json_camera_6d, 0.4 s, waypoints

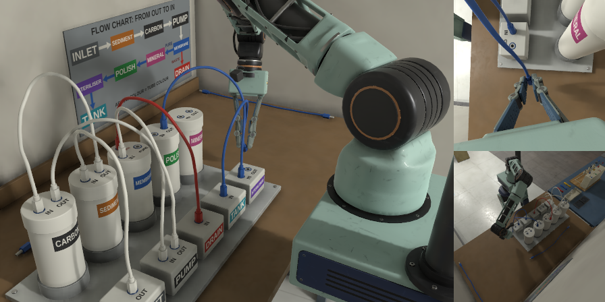R 47 -29 1187, -6 98 17, -99 -8 15, 14. Base. Camera 626, 1 -88 -48
{"arm": {"position": [0.047, -0.029, 1.187], "rotation": [-0.160, 0.157, -0.974, -0.985, -0.082, 0.149], "gripper": 0.014}, "base": [0.000, 0.000, 0.000]}

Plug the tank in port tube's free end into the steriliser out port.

{"arm": {"position": [0.059, -0.026, 1.132], "rotation": [-0.440, -0.272, -0.856, -0.810, -0.292, 0.509], "gripper": 0.000}, "base": [0.000, 0.000, 0.000]}
